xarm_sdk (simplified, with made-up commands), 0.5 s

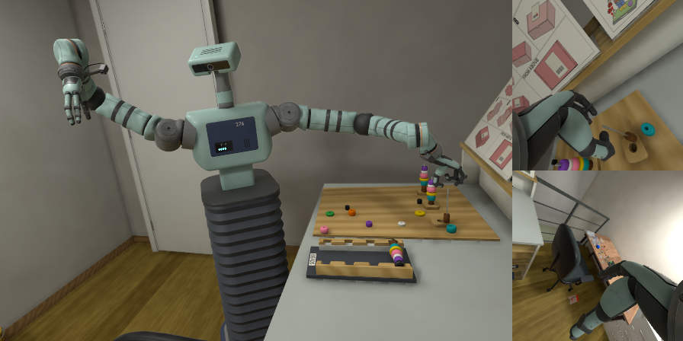R 340 -420 513, 0 0 -100, 100 0 0, 81, tips 13 -10 103, 18 89 104, 3 90 105. L 451 623 148, -1 -1 -100, -21 -98 1, 20, tips 14 -17 91, 14 -62 91, 5 -37 62. Base. Camera 1279 -112 565, -95 15 -29, 19 97 -13
right.set_servo_cartesian([339.9, -419.6, 513.5, 179.9, 0.0, 90.0])
right.set_gripper_position(850)
right.move_thumb(12.6, -10.4, 103.3)
right.move_index(17.8, 89.0, 104.3)
right.move_middle(3.4, 89.6, 105.3)
left.set_servo_cartesian([450.8, 623.4, 147.5, 179.5, 0.3, -12.0])
left.set_gripper_position(213)
left.move_thumb(13.8, -16.5, 90.7)
left.move_index(14.0, -62.0, 91.5)
left.move_middle(5.5, -36.7, 62.0)
base.move(0.0, 0.0, 0.0)

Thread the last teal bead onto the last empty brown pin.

right.set_servo_cartesian([339.6, -421.4, 513.3, 179.8, -0.1, 90.0])
left.set_servo_cartesian([496.1, 603.7, 63.1, 180.2, 0.1, -9.9])
left.set_gripper_position(212)
left.move_thumb(13.8, -16.2, 90.7)
left.move_index(14.1, -61.3, 91.4)
left.move_middle(5.5, -36.7, 61.9)
base.move(-0.1, -0.1, 0.0)
